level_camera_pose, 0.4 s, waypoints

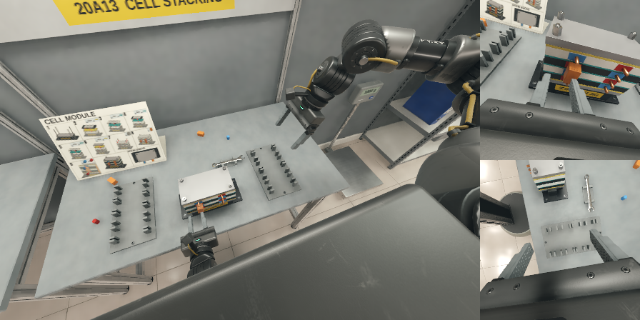R 159 426 419, -38 92 -7, -36 -8 93, 100. L -160 645 202, -31 35 89, 95 0 33, 34. Base. Camera 1599, 0 81 59, 100 0 0
R540606355462592493464492593100 L460661301469535589595500533034 B500500500

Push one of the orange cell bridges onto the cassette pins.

R540607355 L459661303469535589595500533034
